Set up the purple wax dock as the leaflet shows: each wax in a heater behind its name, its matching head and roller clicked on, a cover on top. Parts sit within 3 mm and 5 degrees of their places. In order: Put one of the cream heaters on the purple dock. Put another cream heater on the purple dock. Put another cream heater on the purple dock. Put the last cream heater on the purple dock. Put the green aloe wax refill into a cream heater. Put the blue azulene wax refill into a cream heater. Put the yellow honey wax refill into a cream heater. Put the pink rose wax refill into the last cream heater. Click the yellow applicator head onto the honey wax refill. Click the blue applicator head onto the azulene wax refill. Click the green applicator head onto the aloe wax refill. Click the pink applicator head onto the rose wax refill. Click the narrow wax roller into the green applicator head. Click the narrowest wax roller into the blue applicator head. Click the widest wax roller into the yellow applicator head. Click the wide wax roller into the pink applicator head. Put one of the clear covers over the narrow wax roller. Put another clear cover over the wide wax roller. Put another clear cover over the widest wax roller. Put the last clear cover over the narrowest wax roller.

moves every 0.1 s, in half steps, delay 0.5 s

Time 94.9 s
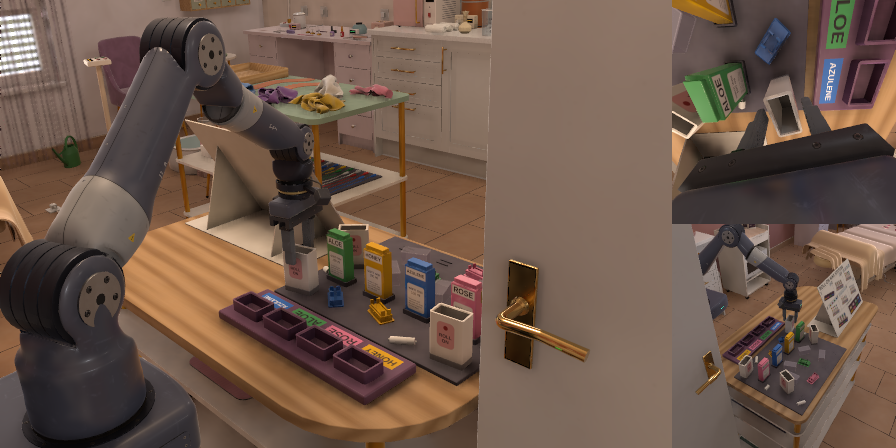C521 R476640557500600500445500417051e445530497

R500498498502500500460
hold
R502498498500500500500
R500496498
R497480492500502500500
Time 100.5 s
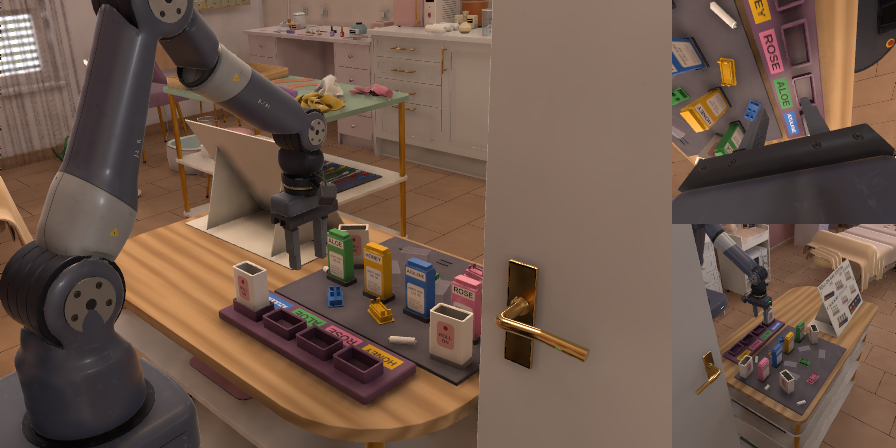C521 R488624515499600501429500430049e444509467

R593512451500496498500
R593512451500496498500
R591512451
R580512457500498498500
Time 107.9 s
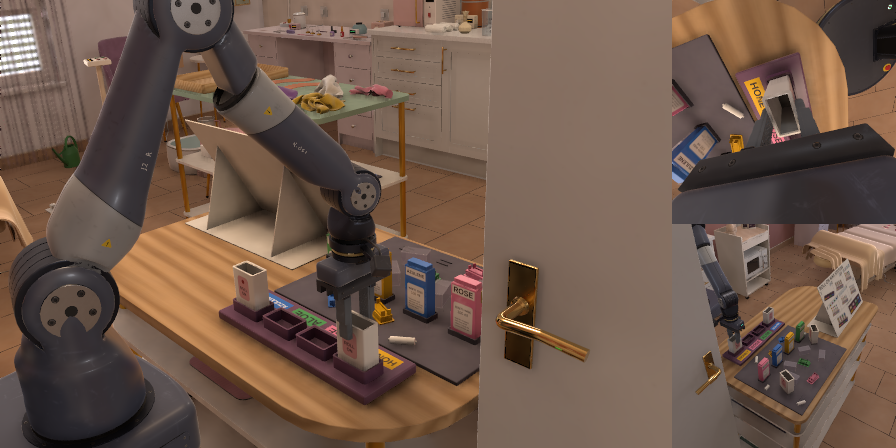C521 R501637482500600500426500433042e456511457

R520422513500490498500
R538430524498482498500
R556462536497472496500
R568488544497466496500
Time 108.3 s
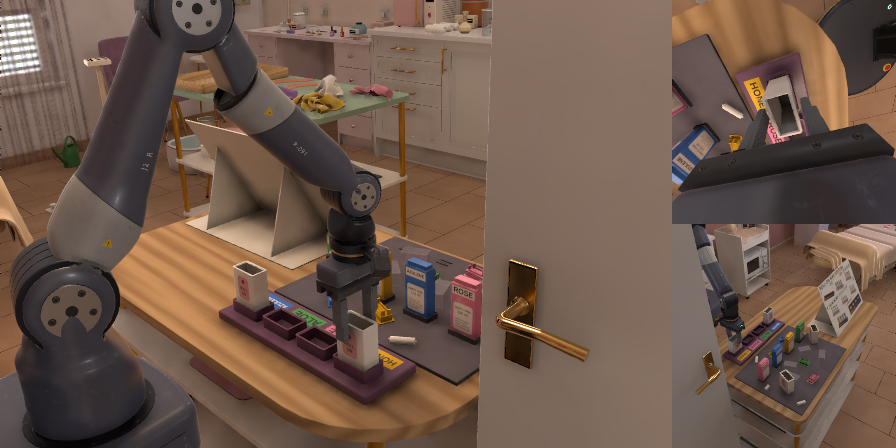C521 R501635481500600500426500433049e454510456

R570502546495466497500
R570508546497466494500
R570510546499466494500
R570508546499464494500
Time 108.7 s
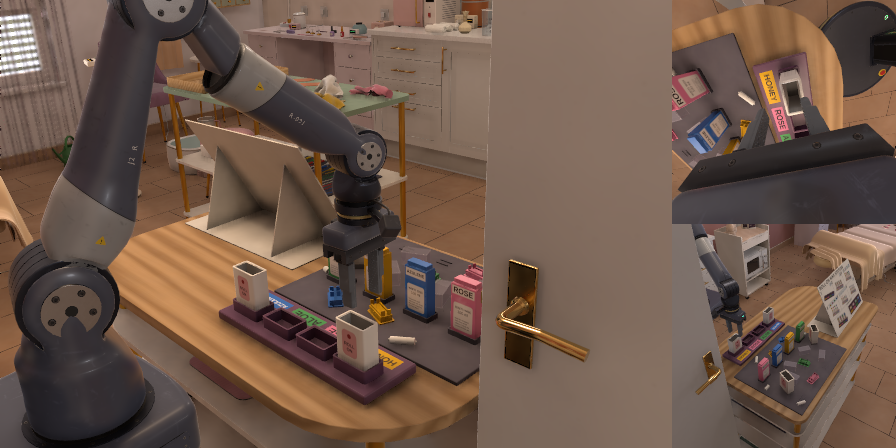C521 R507621486502600499434500425049e451508455

R570508546499466494500
R572508545499466494500
R570508546499466494500
R568508546499466492500
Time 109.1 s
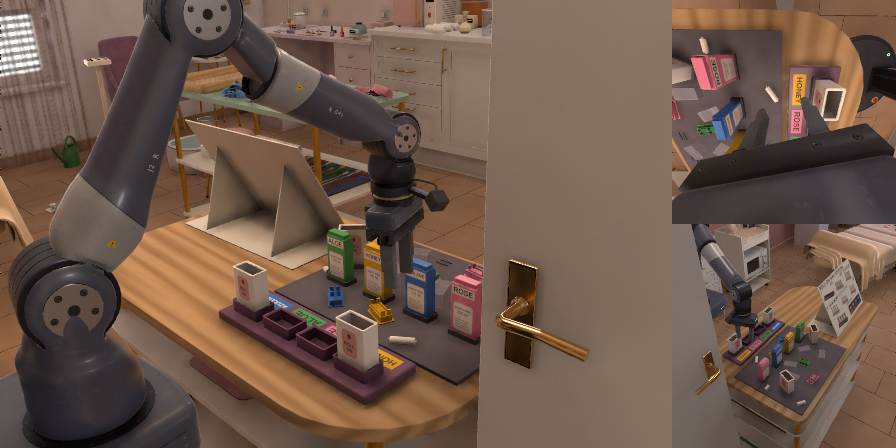C521 R523622496505600497455500410049e461516463

R570508546501466492500
R570510546501464494500
R570512546501464494500
R568514546501466494500
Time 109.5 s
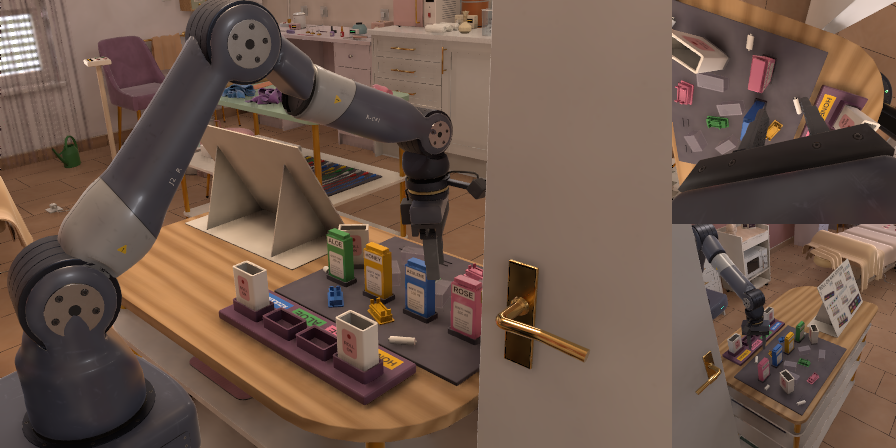C521 R539624506509600498481500402049e471527469

R568516548503466493500
R561516541503470493500
R545512529501480496500
R525506518501488496500
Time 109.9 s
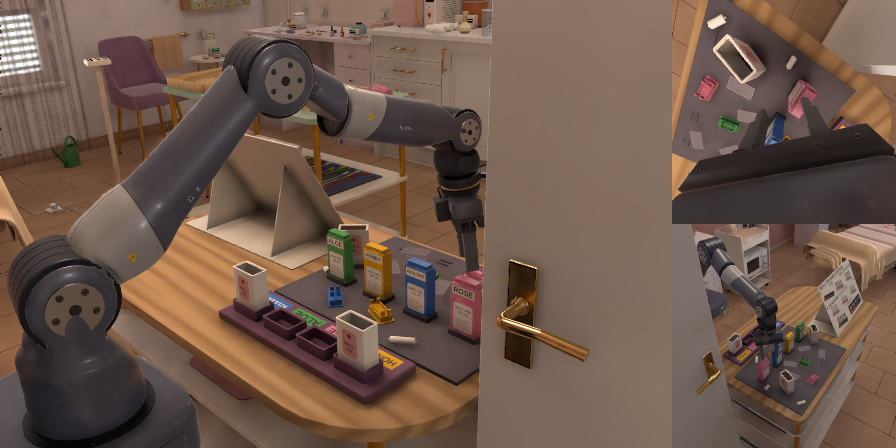C521 R555627517514599501508500400049e480541475

R509502507502494498500
hold
hold
hold
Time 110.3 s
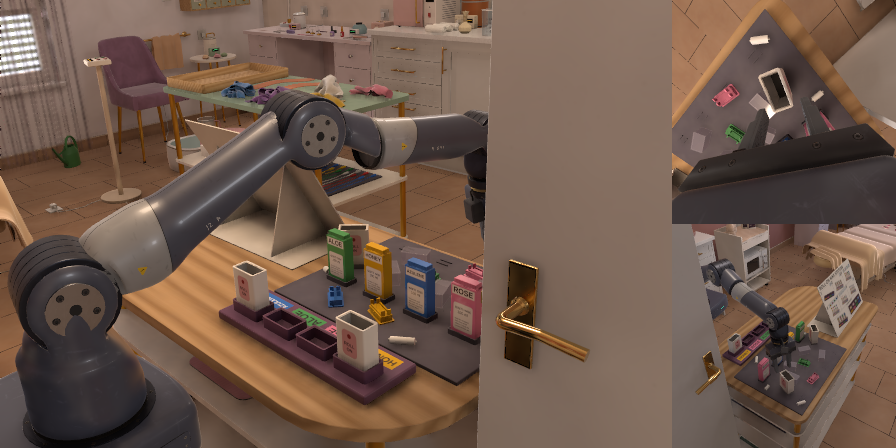C521 R569630526517598505531500405049e488562480

hold
hold
hold
hold
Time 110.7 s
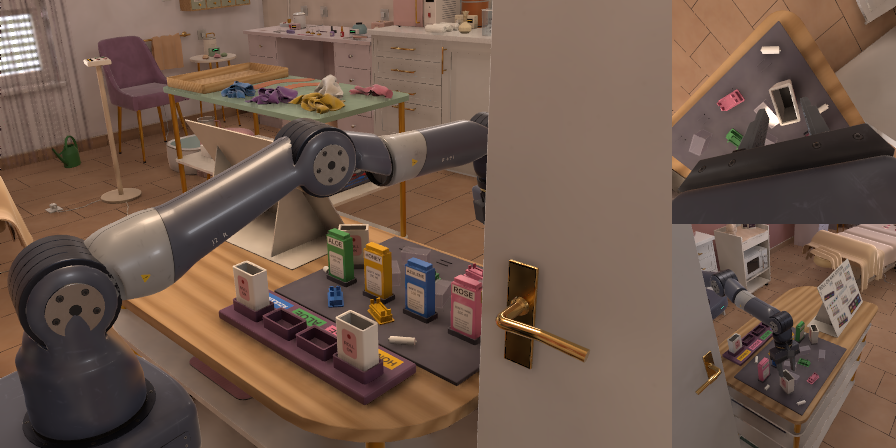C521 R571631528517598507535500406049e489565480

R500516498
R502532498500500498500
R500540498
R498536498
R500520498
R500506498
hold
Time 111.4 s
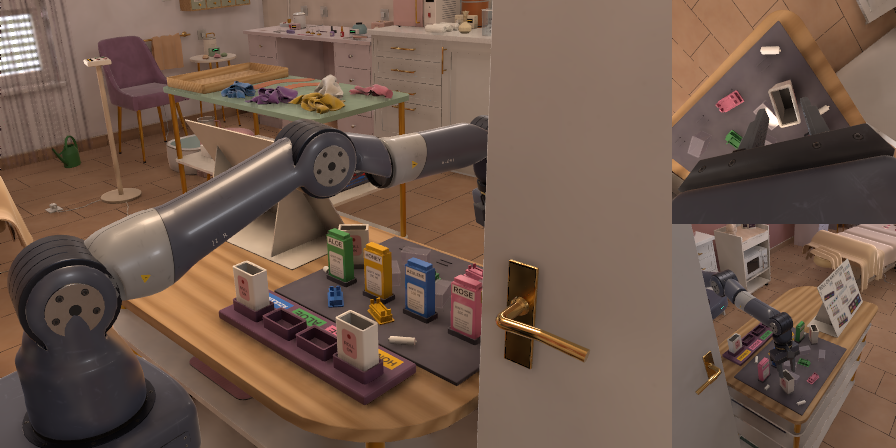C521 R571635528518598506535500406049e489566480

R498498498500500500460
R498498500500500500460
R498498500500500500460
R498498498500500500463
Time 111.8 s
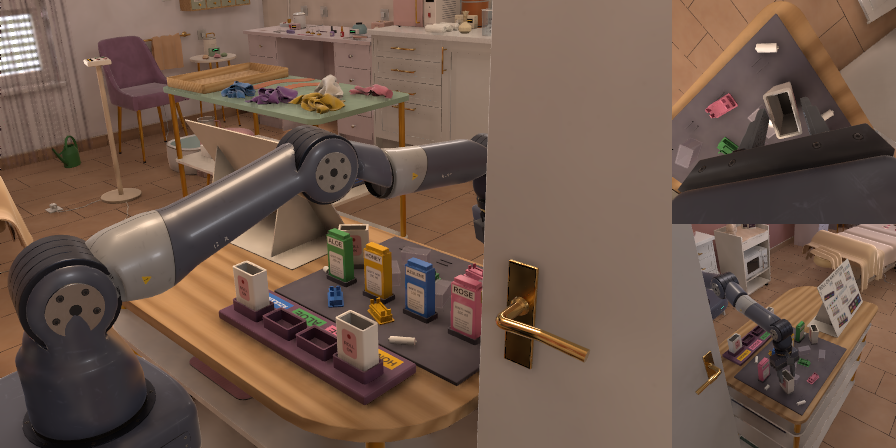C521 R571640528518598506535500406049e489567480

hold
hold
R498494498
R498474498
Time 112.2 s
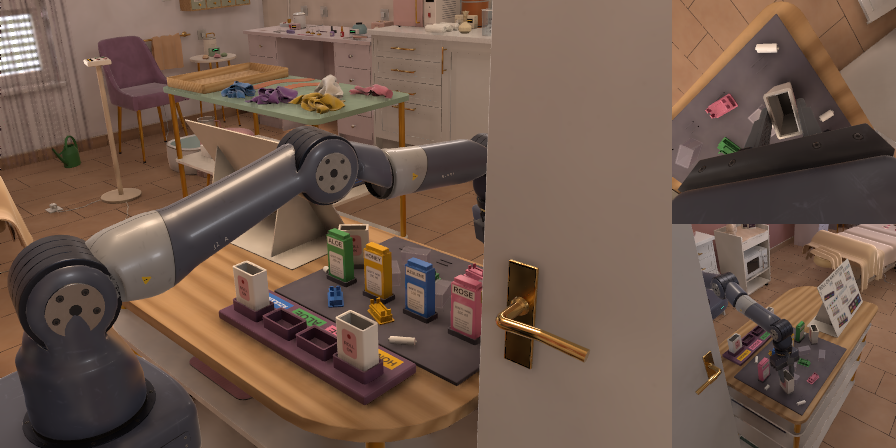C521 R571640528518598506535500406034e489568481

R498446498
R489418496502494500500
R478404491500488500500
R463408486500478500500
R451428483500468500500
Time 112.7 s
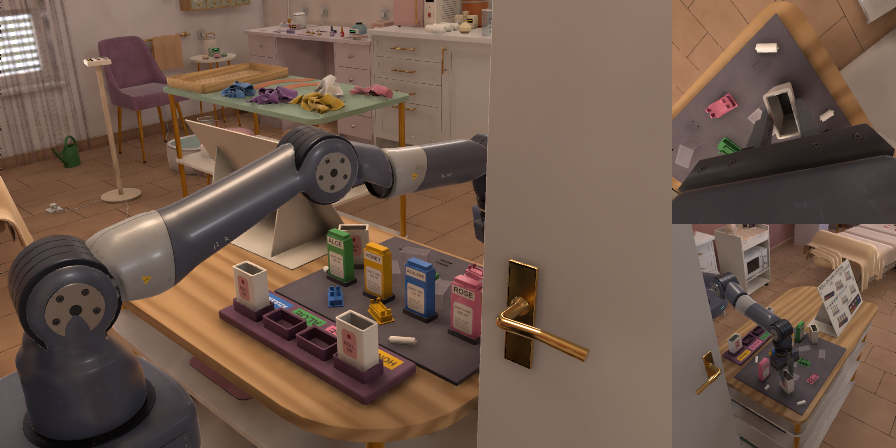C521 R571639528518598506535500406034e489567480

R444444480500464500500
R442458479500462500500
R442470479500462500500
R440478479500464500500
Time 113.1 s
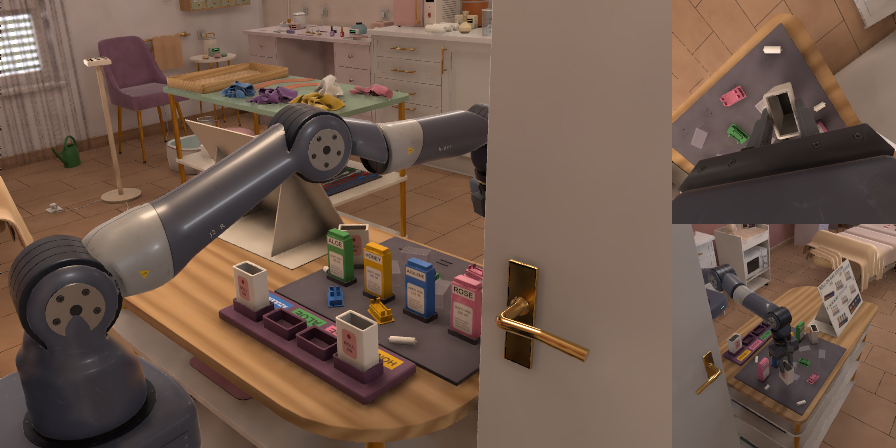C521 R568622527518598508541500409034e485552478

R442486481500464502500
R442492481498464502500
R442498479500464500500
R442498479500462500500
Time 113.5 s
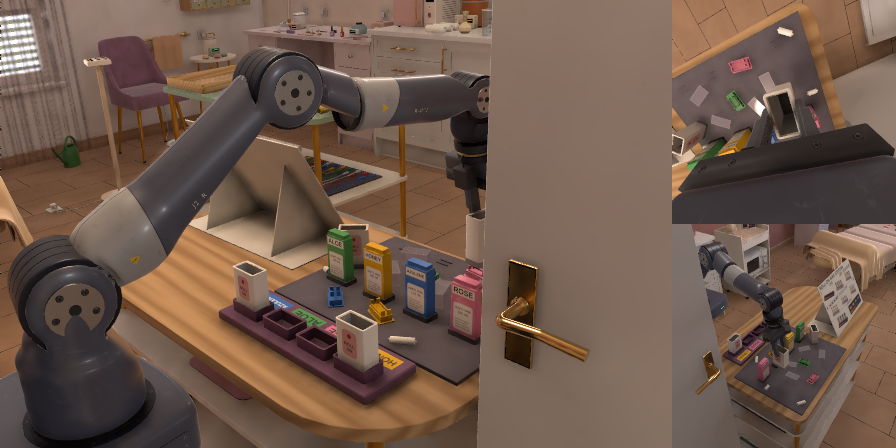C521 R556611523515598513565500424034e475533472

R442498479500462500500
R442502479500464500500
R442506479500464500500
R444508479500464500500
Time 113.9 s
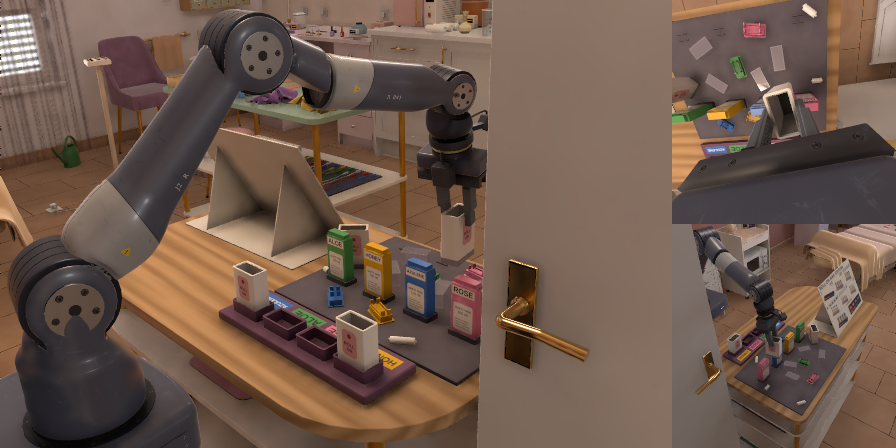C521 R544609519511598516583500444034e467523467

R442512479498464502500
R442516479498462502500
R442520479500462500500
R442522479500464500500
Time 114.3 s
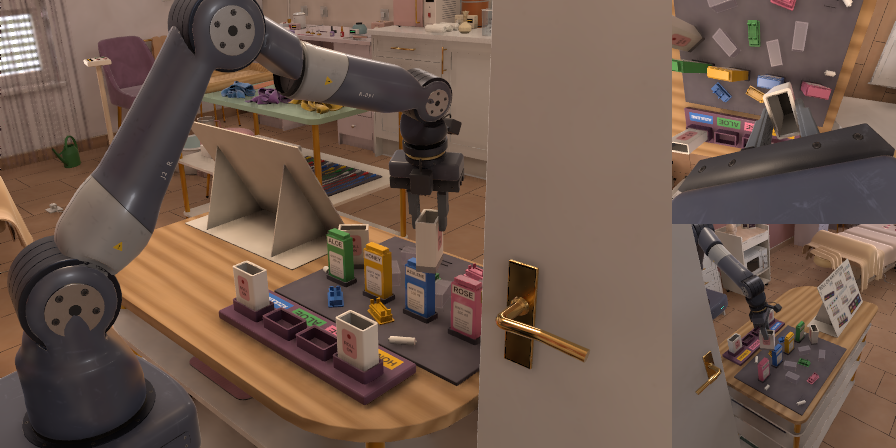C521 R531609515506598519595500470034e460516463

R442522479500464500500
R444522480500464500500
R444520479500464500500
R444522479500464500500
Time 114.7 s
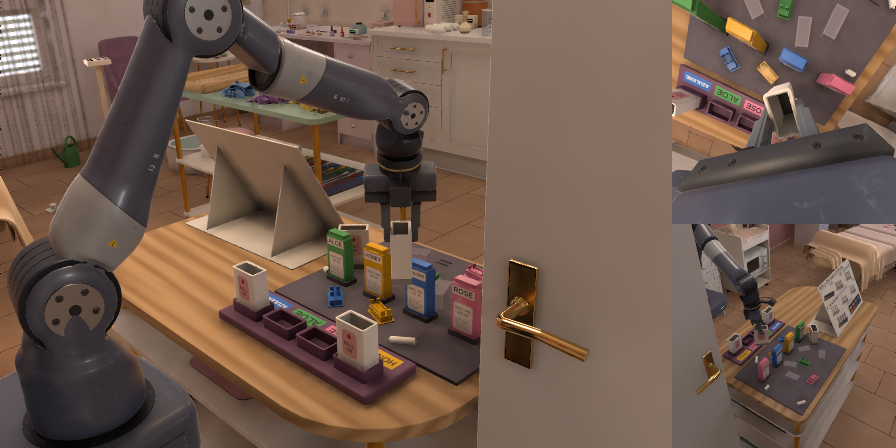C521 R519613510500598519600500499034e455512460

R444522477500464500500
R444522477500462500500
R444520479500464500500
R446522480500466502500
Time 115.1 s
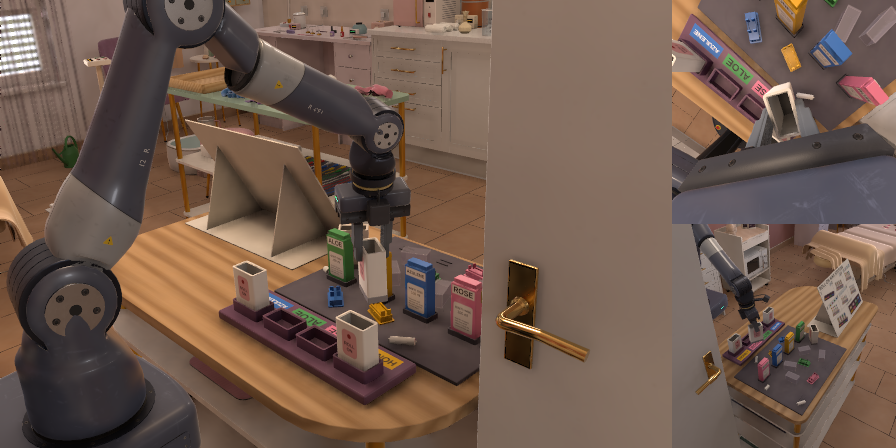C521 R506618506495598519596500526034e451509458

R459522484500474502500
R474522488500482500500
R485514492
R495504497500498500500
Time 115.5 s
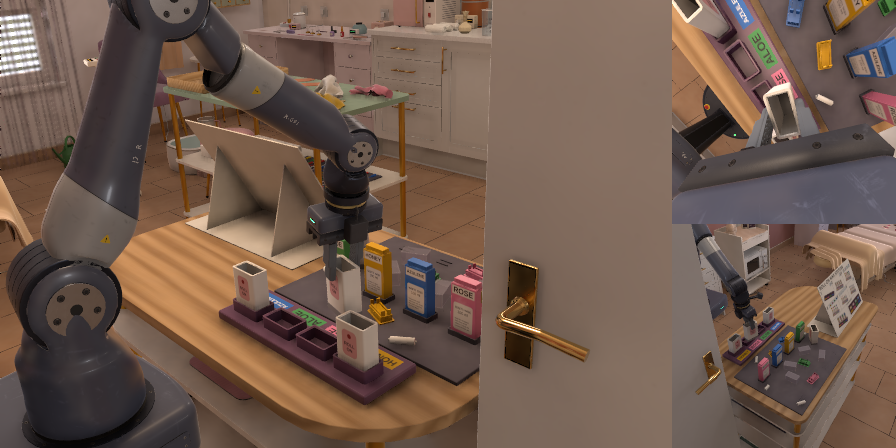C521 R494623501491598517585499553034e447507457

hold
hold
hold
hold
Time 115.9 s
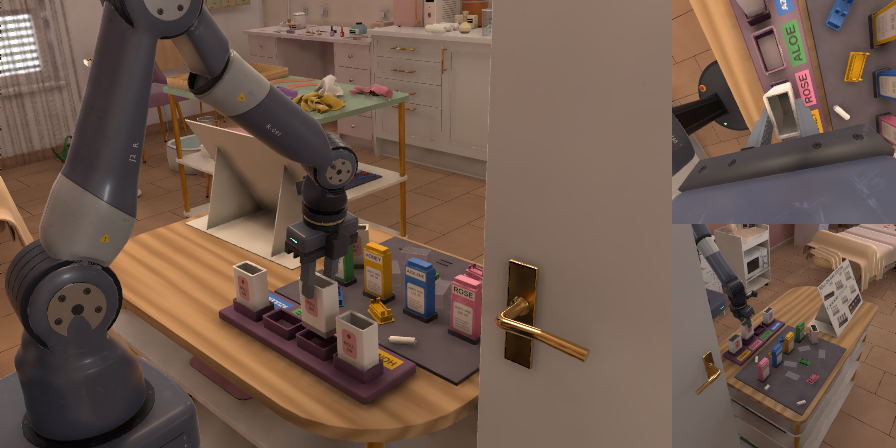C521 R485629498487598515574500567034e447507458

hold
R502500500
hold
hold
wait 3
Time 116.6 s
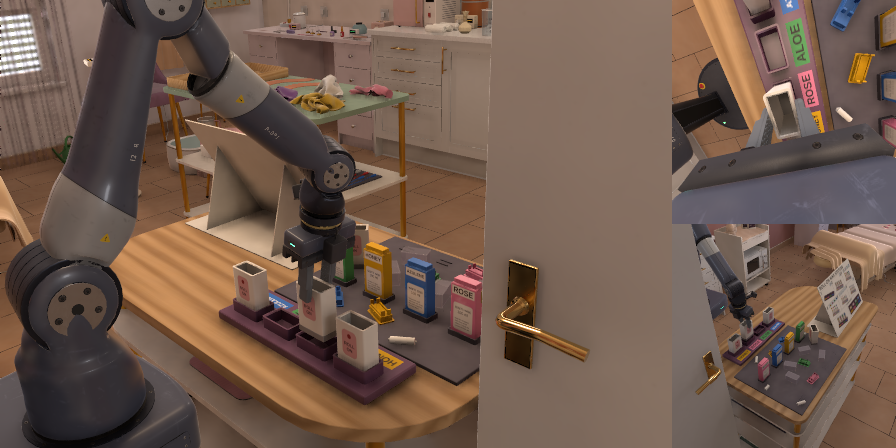C521 R485629498487598515574500567034e447507458

hold
R498506498
R497516496
R498522498
R500524498
R500524498
R500522498
R500512500
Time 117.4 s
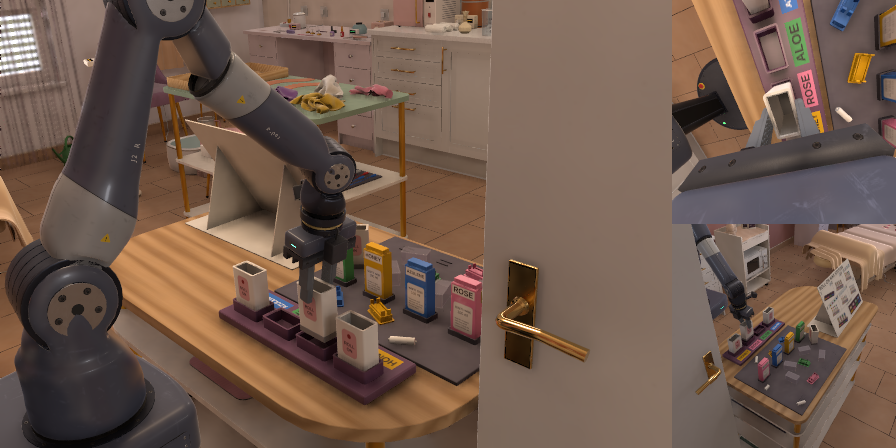C521 R485630498487598515574500567034e448508458

hold
hold
R500502498500500500515
hold
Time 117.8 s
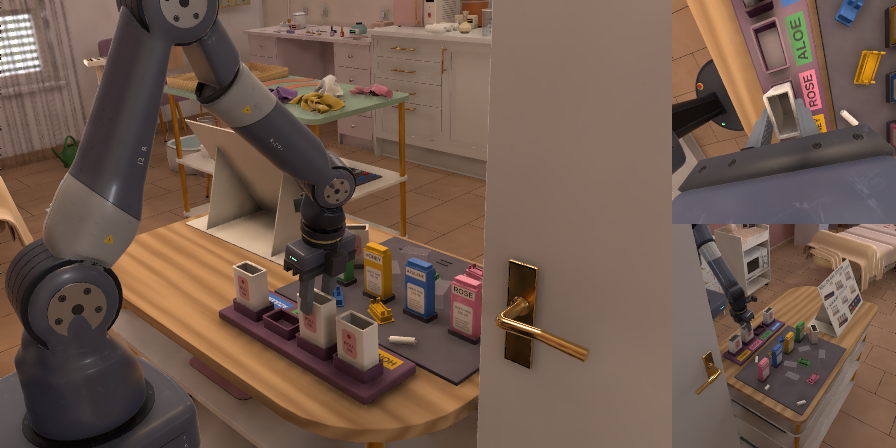C521 R485636498487598515574500567034e452510461

hold
hold
R500486500
R500464500
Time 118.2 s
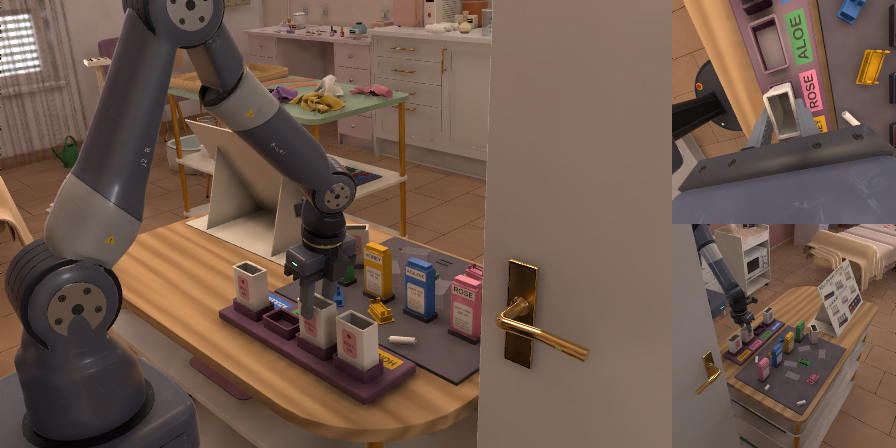C521 R485637498487598514574500567034e452510461

R502442510500496498500
R504426528500492498500
R510434553498486498500
R516462576495480497500
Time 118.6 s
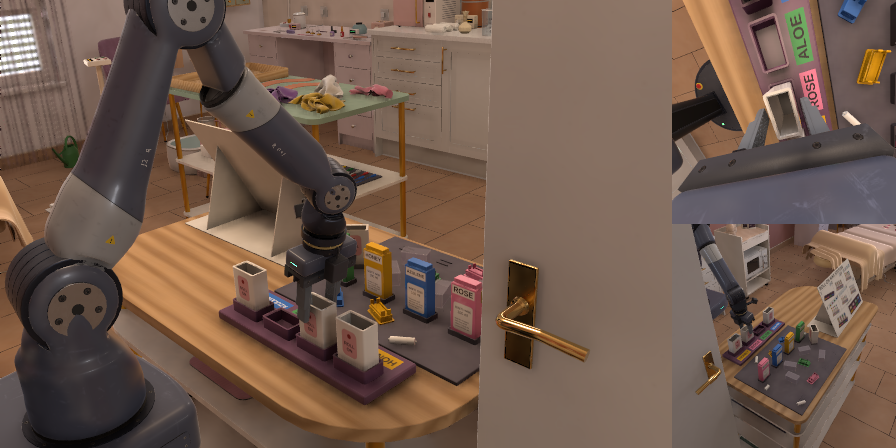C521 R485637498487598514574500567049e451510461

R519488594495476495500
R519504596497476494500
R521508596497476496500
R522508598497474494500
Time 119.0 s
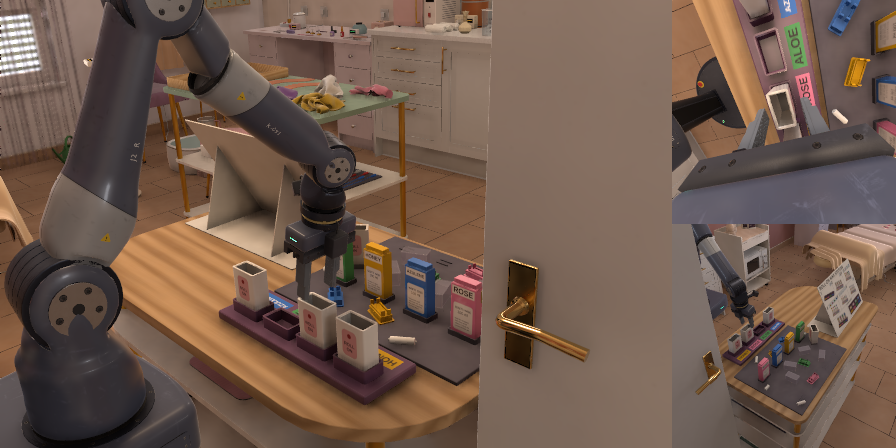C521 R486624503488598513571499570049e445507459

R522510598497474494500
R521508596499476494500
R522508598499474494500
R520508598499474494500
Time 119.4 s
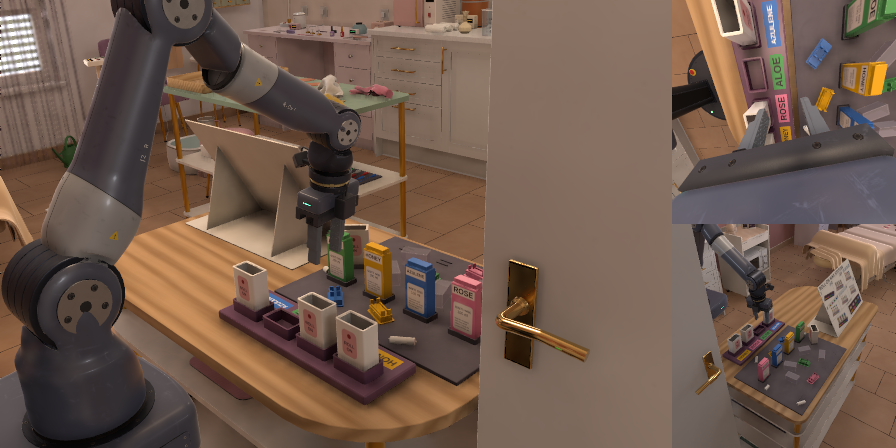C521 R491621523489599508558500582049e450514472

R522508598499476492500
R521508596501476492500
R521508592501476494500
R519508584501478494500
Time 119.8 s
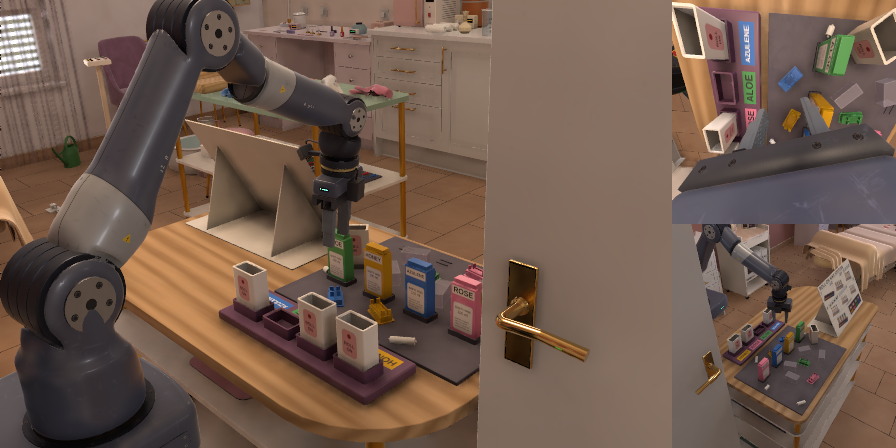C521 R496623545492600503540500591049e454526487

R518510574501482494500
R512520551501488496500
R506530525502492498500
R504518510
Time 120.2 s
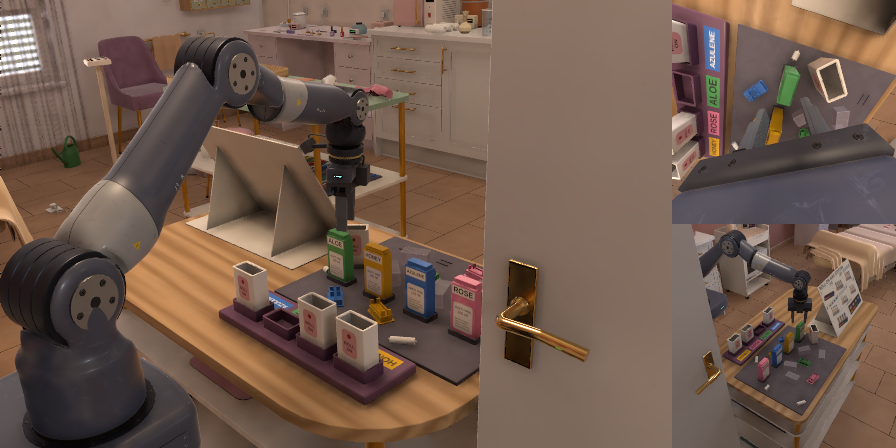C521 R500626567497600500522500598049e457544501

hold
hold
hold
hold
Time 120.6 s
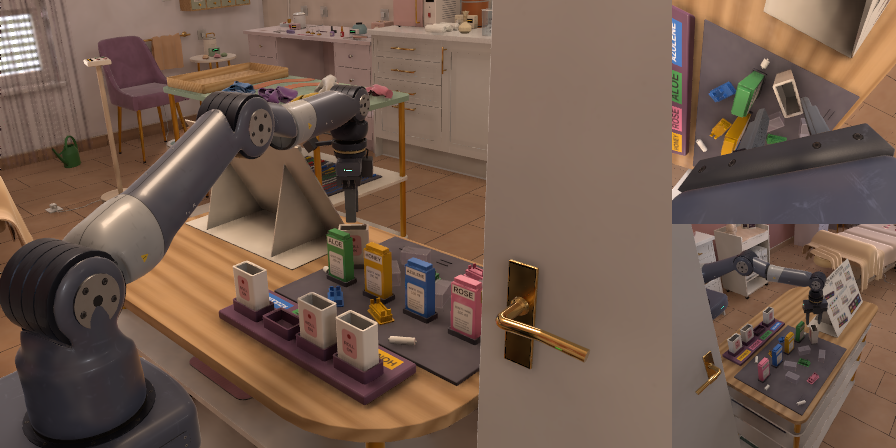C521 R503630581500600500510500600049e459563509

hold
hold
R499498496
hold
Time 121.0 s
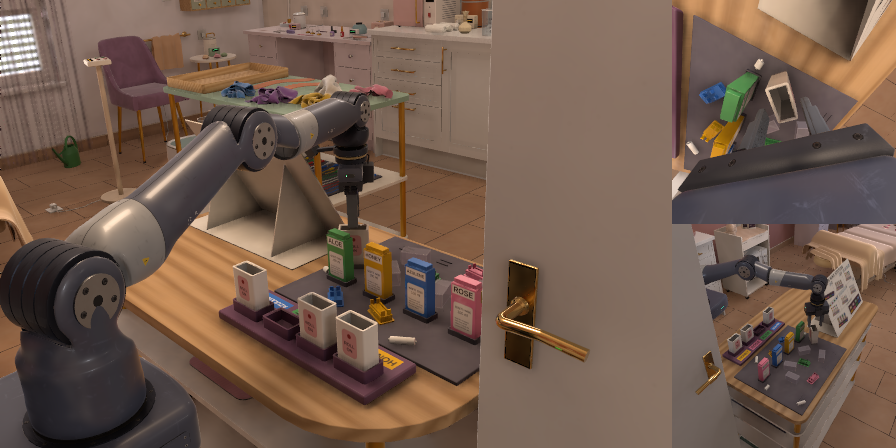C521 R504632582500600500509500600049e460564509

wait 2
R499514496
R497532496
R497538496
R498532498
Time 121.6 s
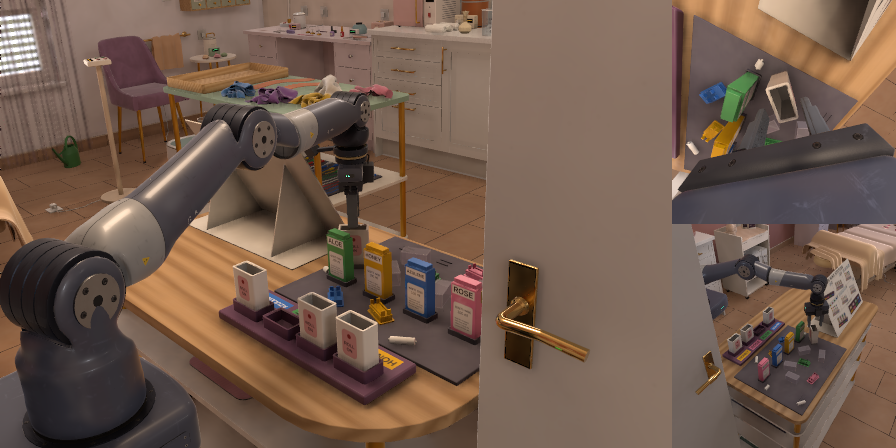C521 R503632582500600500509500600049e460563509

R500518498500500500500
R500506498
hold
R500498498500500500460
R500498498500500500460
